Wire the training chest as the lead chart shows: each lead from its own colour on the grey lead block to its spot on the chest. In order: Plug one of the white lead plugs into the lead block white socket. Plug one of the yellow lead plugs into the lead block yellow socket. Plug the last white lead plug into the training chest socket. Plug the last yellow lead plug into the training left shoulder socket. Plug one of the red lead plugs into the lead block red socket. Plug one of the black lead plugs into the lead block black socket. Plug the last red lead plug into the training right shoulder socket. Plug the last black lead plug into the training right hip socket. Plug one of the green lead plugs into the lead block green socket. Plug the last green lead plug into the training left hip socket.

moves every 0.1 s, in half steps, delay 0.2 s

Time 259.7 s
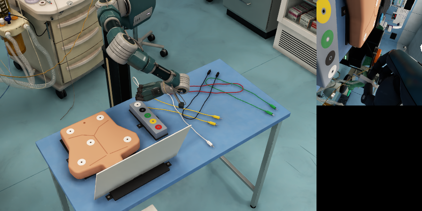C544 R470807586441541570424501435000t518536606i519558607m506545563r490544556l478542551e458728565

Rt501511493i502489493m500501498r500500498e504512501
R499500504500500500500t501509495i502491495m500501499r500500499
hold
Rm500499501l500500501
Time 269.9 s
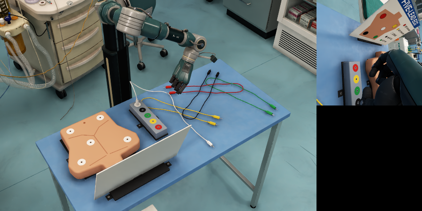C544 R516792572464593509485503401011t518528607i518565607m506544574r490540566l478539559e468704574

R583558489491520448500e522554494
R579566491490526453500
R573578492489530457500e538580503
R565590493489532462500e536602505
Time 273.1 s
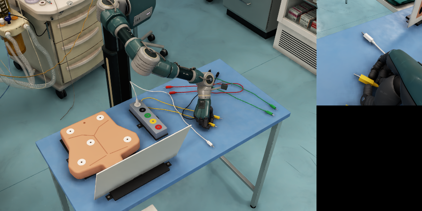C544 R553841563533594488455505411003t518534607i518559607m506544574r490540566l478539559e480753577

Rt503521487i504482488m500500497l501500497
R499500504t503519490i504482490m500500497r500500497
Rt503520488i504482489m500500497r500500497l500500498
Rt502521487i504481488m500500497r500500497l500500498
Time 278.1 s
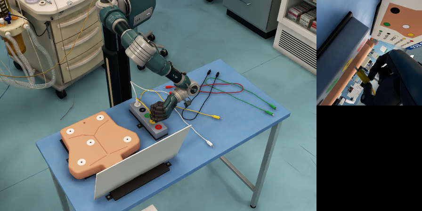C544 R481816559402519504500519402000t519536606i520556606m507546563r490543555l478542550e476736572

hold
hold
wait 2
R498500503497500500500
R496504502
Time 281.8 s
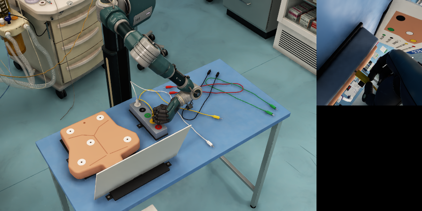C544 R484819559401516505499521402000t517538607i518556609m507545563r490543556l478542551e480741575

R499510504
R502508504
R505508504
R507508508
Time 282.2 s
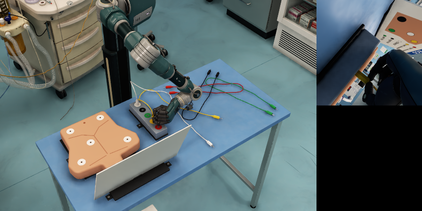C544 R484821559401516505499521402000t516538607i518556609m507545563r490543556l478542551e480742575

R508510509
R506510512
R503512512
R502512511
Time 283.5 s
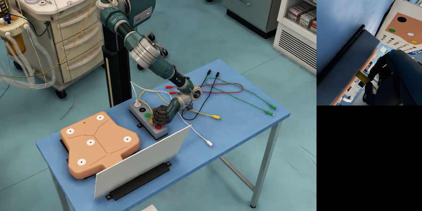C544 R484821559401516504499521402000t516538608i518556610m507545563r490543556l478542551e480742575

Rt505524482i506476481
R502500504t504516489i504485488m500499504r500498502l500499501
Rt502500496i501500496m500500507r500496505l501498505
R501498506t501491500i499509498m500499510r500498508
R504498505t501489501i499510499r500499507
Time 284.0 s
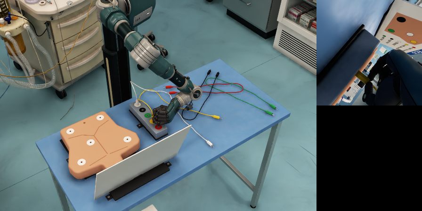C544 R484820559401516504500521402000t517538607i518556609m507544565r490542557l478541552e480742575

Rt500489502i499509500m500500505l500500502
R503496502t500496499i500503500r500500502l500500502
R505494504t500500499r500500501
R510490503i500498500r500500501l500500502
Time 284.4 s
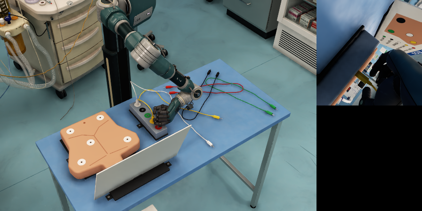C544 R485820559401516504500521402013t518527608i517567608m507544574r490540565l478540556e480742575

R518482503
R523460499500502497500
R530436497500506490500l501499501
R543420489498514476500
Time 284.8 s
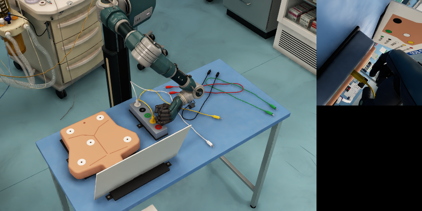C544 R487818559401516504500521402012t518528607i518566607m507544574r490540566l478540559e481741575

R557420483495522464500e489440494
R564436480492528454500
R563456479490528453500
R557474480487530453500
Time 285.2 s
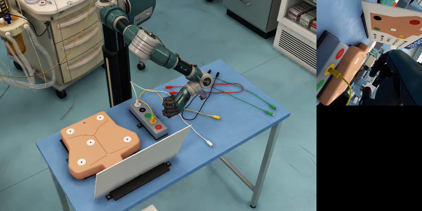C544 R498803556407535514492519402011t518528607i517565607m507544574r490540566l479539559e479731574

R554486480484530454500
R551494481484530454500
R550498480482530454500
R550504480480530456500
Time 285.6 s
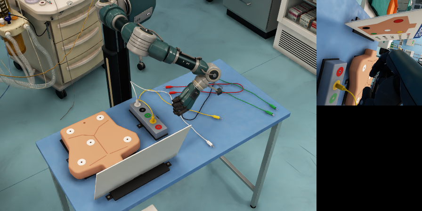C544 R510800552429565527477515404011t518528607i517565607m507544574r490540566l479539559e477726573

R550508482478530456500e501504498
R549514484476532458500e504502501
R547516483475532459500
R547522483472532460500
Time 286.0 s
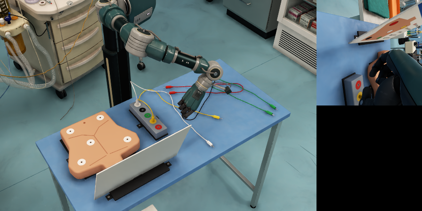C544 R522802547459587528461511409011t518528607i517565607m507544574r490540566l479539559e475726572

R547528483471532461500
R546532484470532463500
R546536484469532465500
R548546486467532463500
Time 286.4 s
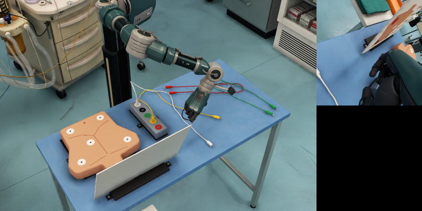C544 R533808542490598516443507418011t518528607i517565607m507544574r490540566l479539559e475728572

R548556486466532465500
R545574486467532468500e541556528
R541586488469528472500e551564538
R529578491477520481500e543566536
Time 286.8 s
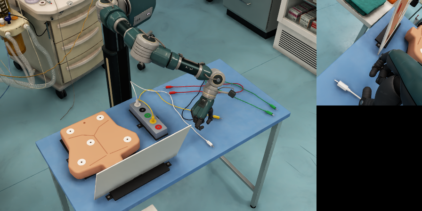C544 R544818538515599492427505432011t518528607i517565607m507544574r490540566l479539559e480735574

R514560498488510489500e525552526
R503530500
R498510503498500499500
hold
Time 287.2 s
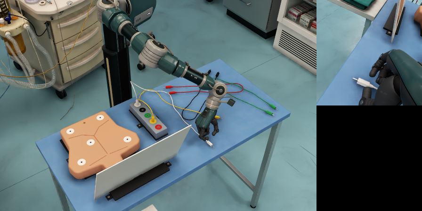C544 R550833535524594477420506440011t518528607i517565607m507544574r490540566l479539559e487747580

hold
R499498502
hold
R497506500498502499500
R491520496
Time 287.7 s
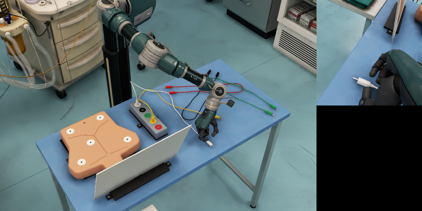C544 R549834535524594476420506440011t518528607i517565607m507544574r490540566l479539559e488747581

R491530496497502500500
R494530498499502502500e502540514
R498526503
R498522503
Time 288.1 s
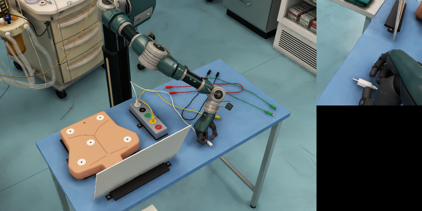C544 R548838534524594475419505441011t518528607i517565607m507544574r490540566l479539559e488750581

R500514503
hold
Ri500501502
hold
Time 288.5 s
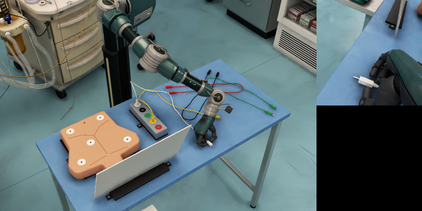C544 R548841534524594474419504442011t518528607i518565606m507544574r490540566l479539559e488755583

hold
Rt500505500i500497502
R499504504
R499502504i500496501
R501502506t500503500i500496501
Ri500496501
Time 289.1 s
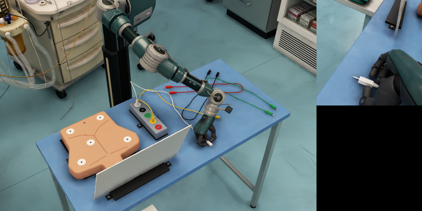C544 R548841533523594474419504442007t518531607i518563607m507544574r490540566l479539559e488755583

R501500506i500496501
Rt500502498i500497499
Rt501511492i502489493m500500497r500500497l500500498
Rt502520487i504483488
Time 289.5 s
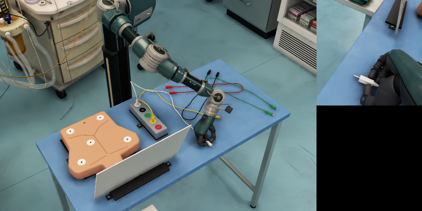C544 R548841534523594474419504442003t518534607i518559608m507544574r490540566l479539559e488755583

Rt503520487i504482488m500500497r500500497l501500497
Rt502517490i503484491m500500497r500500497l501501497
Rm500500497r500500497
Rt502519489i504482489m500500497r500500497l500500498
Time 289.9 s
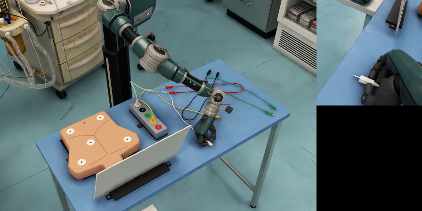C544 R548841534524594475419505442000t518535605i519558606m507544571r490540563l479539557e488755583

Rt503521487i504480487m500500497r500500497l500500498
Ri504480486m500500497l500500498
Rm500500497r500501497l500501498
Rm500500497l500501498
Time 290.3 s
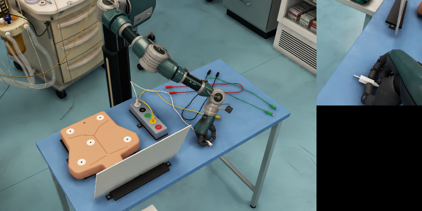C544 R548841534524594475419505442000t518536605i519558607m507544568r491540560l479540554e488755583

hold
R499498504m500501498r499501499l500501499
R499490504
R492472501502498501500
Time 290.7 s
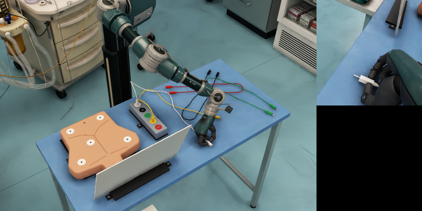C544 R548841534524594475419505442000t518536605i519558607m507544564r491541557l479541552e488755583

R480448500505494504500t502517490i504483489m500500499r500501499l500501499
R457432498510488507500t501513493i503486491m500501498r500501498
R431428496517480515500t500509495i502489493
R410432493522474521500t501512494i503487492m499500500r500502499e416432445
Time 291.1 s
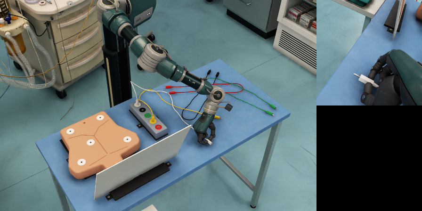C544 R546836534523595477420505440000t519536605i518558607m507545563r490541556l478542551e485751579

R403440493525470526500t501514492i503485490m500499501
R399450492524468528500t501517490i504483488r500501500
R399456492523468529500t502519489i505481487
R396460493522468531500t502521487i504479485
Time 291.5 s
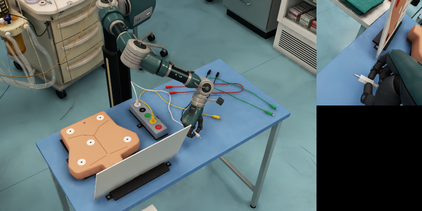C544 R529823533513599494430505428001t518536606i518558607m506545562r490543555l478542550e468737568

R395464494521468533500e429468485
R393468493519468534500e436470490
R396470493515468536500i505479484e439470495
R395474494513468537500t501519488i504481485e434488496
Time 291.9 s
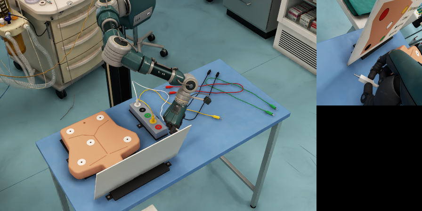C544 R507815532492599510448504415000t519536606i519557608m507545562r490543555l478542550e450729563

R395474494511466538500t502520488i505480485e428502497
R393476493511466538500t501516491i504483488e431502499
R395478494509468539500t501511494i503487491m500501499r499501499l500500499
R394482496504468538500t500508496i502490493e429508505
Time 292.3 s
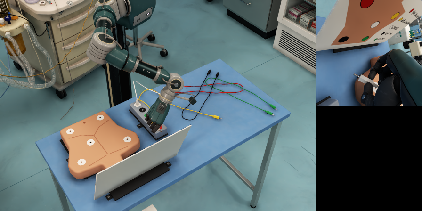C544 R485809530464592515468503405000t518536606i518557608m507545562r490543555l478542550e436726562

R392486498503466540500t500509495i502489492r499500500l500499500e424514509
R389488495500466540500t500508496i502490493m500500501r500500501l500500501e418520514
R391490496498466540500e414530519
R391494496495466541500e404538526
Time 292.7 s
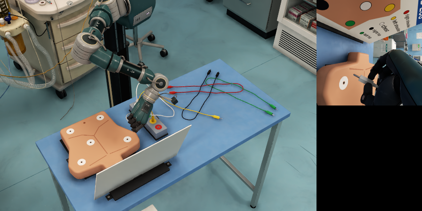C544 R461804529438578508491503400001t518535606i518557607m507546561r489544554l478542550e421726564

R388498497493466540500t500510495i502489493l501500500e402542535
R388506497490466540500
R388514497489466539500t500509496i502490493
R407524498488472533500
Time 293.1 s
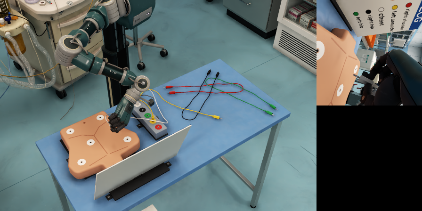C544 R438802527419557489515501401001t518535606i518557607m507546562r490544556l477542551e402733569

R437532498491480523500
R470528500494488511500
R490514500t501511494i502490495
R499502502
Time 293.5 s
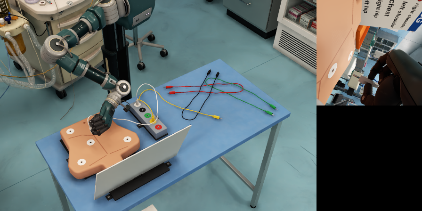C544 R418806526412536469534500406001t518535606i519557607m507546562r490544556l478542550e388738577

hold
hold
hold
hold
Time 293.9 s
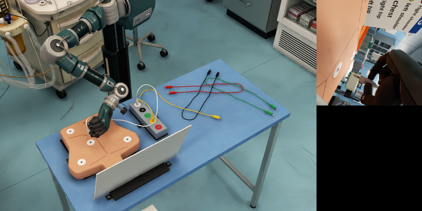C544 R417808525412535466536500407001t518535606i518557608m507546562r490544556l478542550e387738577

R500516503498500509500
R500532500498500516500
R500536500498500516500e545516476
R500528500499500512500t501512494i503488493e531520485
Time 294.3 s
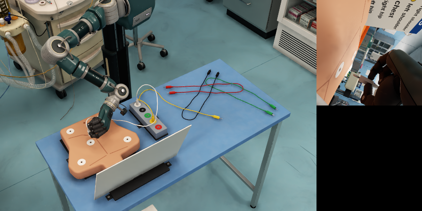C544 R417810525411531466536501407001t518535606i518557608m507546562r490544556l478542550e389738576

R499516504500500507500t500511495i502489494
hold
hold
hold
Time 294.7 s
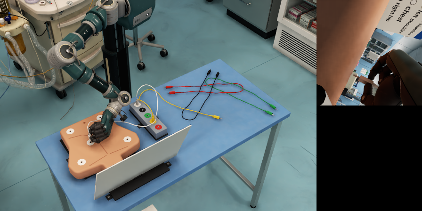C544 R417815525409524466536503407001t518535606i518557608m507546562r490544556l478542550e396741572

R499492502
R499484502
R500480503
R500482503
hold
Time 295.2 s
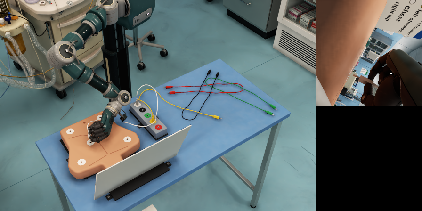C544 R417814525409524466536503407001t518535606i518557608m507546562r490544556l478542550e395740573

hold
R500498503
hold
hold
R499512504500500497500e500512503
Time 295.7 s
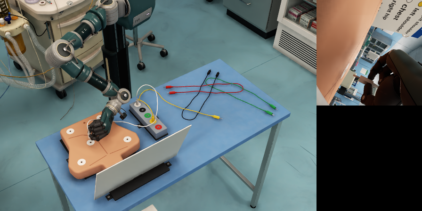C544 R417811525409524466536503407001t518535606i518557608m507546562r490544556l478542550e393740573

R499524504e503516500
R499520504e504510498
Re503506500
hold
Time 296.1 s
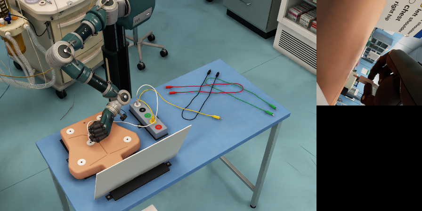C544 R416815525409525466536503407001t518535606i518557608m507546562r490544556l478542550e394742573

hold
R498504503500500497500
R498510503
R498512503
